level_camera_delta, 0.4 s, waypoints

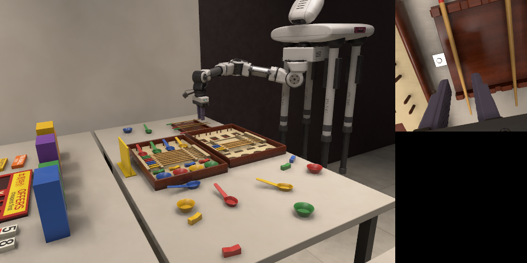R 3 405 1566, 0 100 0, -45 0 89, 27. Base. Camera 492, -1 30 95, 100 4 0

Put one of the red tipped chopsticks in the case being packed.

R490504492500499500493
